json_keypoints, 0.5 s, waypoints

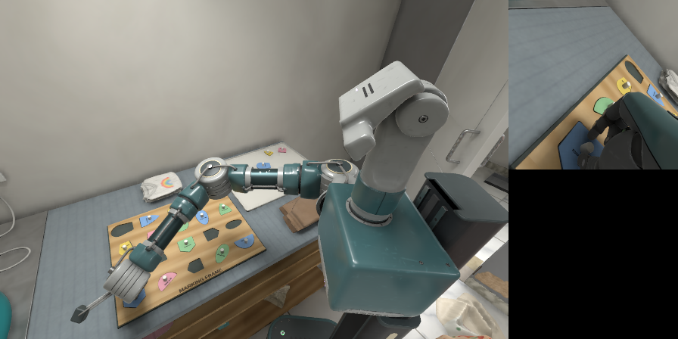R 628 19 31, -2 -2 -100, 77 -64 0, 9, tips 15 29 125, 15 64 126, 7 43 71, -10 40 65, -22 40 58. Base. Camera 246 315 735, 6 -80 -60, -100 -9 2
{"arm": {"points": [630.7, 21.6, 151.3, 616.8, 28.1, 31.4, 639.3, 9.4, 31.3], "thumb": [15.3, 29.4, 124.9], "index": [15.0, 64.1, 125.8], "middle": [6.8, 43.1, 70.6], "ring": [-9.6, 40.2, 65.0], "little": [-21.8, 40.2, 57.7]}, "base": [0.0, 0.0, 0.000]}

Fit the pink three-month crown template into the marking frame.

{"arm": {"points": [606.2, -36.4, 191.1, 589.6, -28.5, 71.2, 619.9, -47.6, 71.1], "thumb": [15.3, 25.2, 124.0], "index": [15.0, 68.5, 124.9], "middle": [6.1, 43.1, 74.2], "ring": [-9.7, 40.0, 65.7], "little": [-21.7, 40.0, 58.8]}}
